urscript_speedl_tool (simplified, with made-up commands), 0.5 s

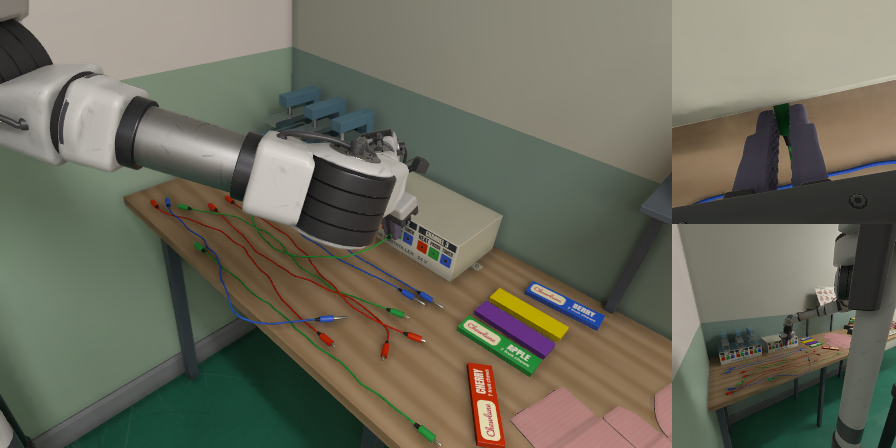R 153 574 797, 26 93 26, 70 0 -71, 10. Base. Camera 631, 4 58 82, 100 -6 0

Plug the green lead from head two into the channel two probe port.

speedl(in_tool([0.000, 0.000, 0.000, 0.00, 0.00, 0.00]), a=5)
rq_move(197)
set_base([-0.001, 0.000, -0.001])
